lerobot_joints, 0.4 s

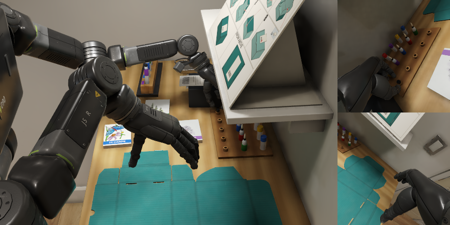R joints 89 60 -78 133 61 -87 72, 408 -200 261, 0 0 -100, 100 0 0, 96, tips 15 -12 123, 21 106 124, 4 106 125, -13 107 122, -28 104 102. L joints 46 29 -19 56 58 -63 -41, 624 329 43, 5 -1 -100, -83 55 -5, 11, tips 15 -28 124, 15 -65 125, 7 -43 74, -10 -40 66, -22 -39 60. Torso joints 314. Base. Camera 384 -882 807, 5 84 -54, 99 -9 -5
{"right_j1.pos": 89.4, "right_j2.pos": 60.0, "right_j3.pos": -78.1, "right_j4.pos": 133.3, "right_j5.pos": 60.7, "right_j6.pos": -86.7, "right_j7.pos": 72.2, "right_grip.pos": 100, "right_thumb_x.pos": 14.9, "right_thumb_y.pos": -12.1, "right_thumb_z.pos": 123.1, "right_index_x.pos": 21.1, "right_index_y.pos": 105.7, "right_index_z.pos": 124.2, "right_middle_x.pos": 3.9, "right_middle_y.pos": 106.3, "right_middle_z.pos": 125.3, "right_ring_x.pos": -12.5, "right_ring_y.pos": 106.7, "right_ring_z.pos": 121.6, "right_little_x.pos": -28.1, "right_little_y.pos": 104.4, "right_little_z.pos": 102.2, "left_j1.pos": 45.5, "left_j2.pos": 29.4, "left_j3.pos": -19.2, "left_j4.pos": 56.2, "left_j5.pos": 58.0, "left_j6.pos": -63.2, "left_j7.pos": -40.8, "left_grip.pos": 12, "left_thumb_x.pos": 15.0, "left_thumb_y.pos": -28.0, "left_thumb_z.pos": 124.3, "left_index_x.pos": 14.9, "left_index_y.pos": -65.2, "left_index_z.pos": 125.3, "left_middle_x.pos": 6.5, "left_middle_y.pos": -43.2, "left_middle_z.pos": 73.9, "left_ring_x.pos": -9.9, "left_ring_y.pos": -40.1, "left_ring_z.pos": 65.8, "left_little_x.pos": -21.6, "left_little_y.pos": -39.3, "left_little_z.pos": 59.8, "t1.pos": 314.0, "forward.pos": 0.0, "left.pos": 0.0, "turn_left.pos": 0.0}

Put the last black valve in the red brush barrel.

{"right_j1.pos": 89.4, "right_j2.pos": 60.0, "right_j3.pos": -78.0, "right_j4.pos": 133.4, "right_j5.pos": 60.7, "right_j6.pos": -86.7, "right_j7.pos": 72.2, "right_grip.pos": 100, "right_thumb_x.pos": 14.9, "right_thumb_y.pos": -12.0, "right_thumb_z.pos": 123.1, "right_index_x.pos": 21.1, "right_index_y.pos": 105.6, "right_index_z.pos": 124.2, "right_middle_x.pos": 3.9, "right_middle_y.pos": 106.3, "right_middle_z.pos": 125.3, "right_ring_x.pos": -12.6, "right_ring_y.pos": 106.7, "right_ring_z.pos": 121.6, "right_little_x.pos": -28.2, "right_little_y.pos": 104.3, "right_little_z.pos": 102.2, "left_j1.pos": 47.8, "left_j2.pos": 28.1, "left_j3.pos": -20.3, "left_j4.pos": 51.2, "left_j5.pos": 57.6, "left_j6.pos": -64.1, "left_j7.pos": -41.8, "left_grip.pos": 11, "left_thumb_x.pos": 15.2, "left_thumb_y.pos": -28.3, "left_thumb_z.pos": 124.3, "left_index_x.pos": 14.6, "left_index_y.pos": -65.5, "left_index_z.pos": 125.3, "left_middle_x.pos": 6.4, "left_middle_y.pos": -43.2, "left_middle_z.pos": 73.8, "left_ring_x.pos": -9.9, "left_ring_y.pos": -40.5, "left_ring_z.pos": 65.6, "left_little_x.pos": -21.4, "left_little_y.pos": -39.4, "left_little_z.pos": 59.8, "t1.pos": 314.0, "forward.pos": -0.1, "left.pos": 0.0, "turn_left.pos": 0.0}
